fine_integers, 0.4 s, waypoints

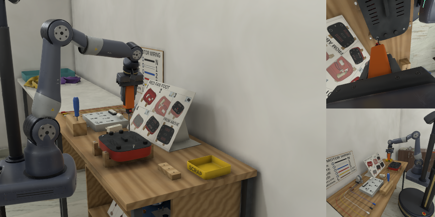R 431 206 246, -6 27 -96, -98 -22 0, 42. Base. Camera 144 -1387 617, 26 93 -25, 96 -27 0
43109,20595,24593,-23008,18475,3285,4183,0,0,0

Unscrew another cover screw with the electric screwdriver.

43003,20636,23858,-23022,18471,3316,3224,9,9,5
